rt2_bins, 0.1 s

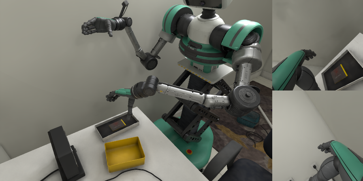R 583 -162 426, 59 79 -16, 80 -53 28, 96, tips 15 -12 123, 21 106 124, 4 106 125, -13 107 122, -28 104 102. L 593 34 120, 44 -6 -90, -7 99 -10, 96, tips 15 21 118, 21 -114 119, 4 -115 121, -13 -116 117, -28 -113 96. Camera 862 578 667, -44 -67 -59, -84 54 1

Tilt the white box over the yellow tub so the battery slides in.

0 128 128 128 128 128 128 0 128 128 128 128 128 128 128 128 128 128 128 128 128 128 128 128 126 124 134 128 123 0 128 128 128 128 128 128 128 128 128 128 128 128 128 128 128
